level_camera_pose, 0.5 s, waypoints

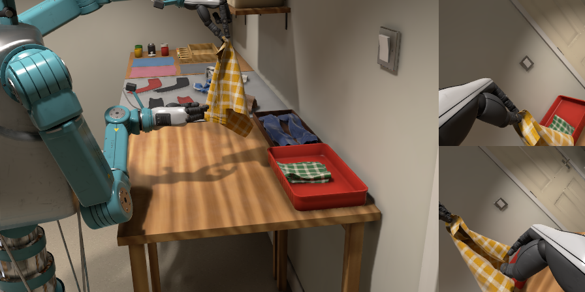R -66 385 1276, 68 0 73, 73 0 -68, 11, tips 15 29 124, 15 65 126, 6 44 75. L 9 201 1320, 41 91 -7, -89 42 16, 0, tips 14 -37 125, 17 -51 125, 7 -45 63. Base. Camera 603, -1 37 93, 100 3 0
R483596569568500573573500432011t500500500i500500500m500500500 L502550580541591493411542516000t500500500i500500500m500500500 B500500500

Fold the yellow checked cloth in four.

R486596571568500573573500432011 Lt502483494i502513495
